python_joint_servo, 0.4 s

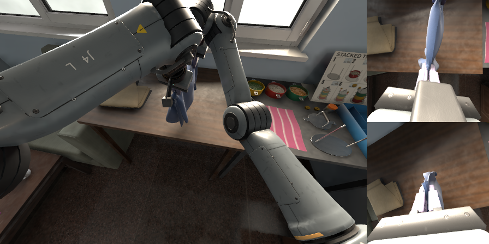R joints 84 -1 10 38 -50 -108 -97, 749 -235 1059, 34 -8 -94, -61 -78 -15, 11. L joints 122 -7 -102 62 -72 14 124, 600 -120 1059, 44 -17 -88, -61 -78 -15, 8. Torso joints 258. Base. Head -18 54. Camera 230 -23 1382, 56 -18 -81, -31 -95 0
right.servo_j([1.466, -0.010, 0.173, 0.666, -0.877, -1.887, -1.685])
right.gripper.move(0.011)
left.servo_j([2.137, -0.129, -1.776, 1.083, -1.260, 0.252, 2.166])
left.gripper.move(0.008)
torso.move(0.258)
base.move(0.000, 0.000, 0.000)
head.move(-0.313, 0.943)

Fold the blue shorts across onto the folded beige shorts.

right.servo_j([1.423, -0.052, 0.206, 0.796, -0.835, -1.925, -1.595])
right.gripper.move(0.006)
left.servo_j([2.172, -0.053, -1.799, 1.155, -1.241, 0.248, 2.024])
left.gripper.move(0.005)
